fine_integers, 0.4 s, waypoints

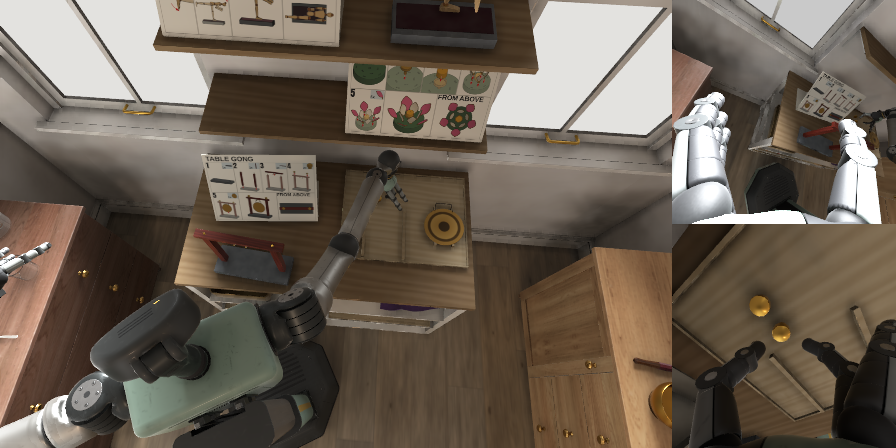R 483 -716 82, 1 1 -100, -87 -50 -1, 42, tips 0 -31 145, 23 101 131, 0 29 146, -23 102 129. L 522 362 505, 64 -51 -58, -31 -86 41, 126, tips 0 76 145, 23 -74 147, 0 -74 147, -23 -74 147. Base. Camera -118 -252 1479, 36 -16 -92, -41 -91 0
48300,-71557,8189,-27100,15640,-88,4222,0,-3113,14469,2303,10061,13102,0,2879,14637,-2303,10243,12913,52226,36171,50536,23988,-1715,10226,12610,0,7573,14487,2303,-7403,14656,0,-7403,14656,-2303,-7404,14656,0,0,0

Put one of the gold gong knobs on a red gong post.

48515,-70956,3429,-27202,15723,7,4211,0,-3034,14442,2303,10328,12843,0,2911,14643,-2303,10319,12936,52208,36271,50505,23979,-1709,10225,12610,0,7576,14485,2303,-7410,14652,0,-7410,14652,-2303,-7410,14652,3,27,4
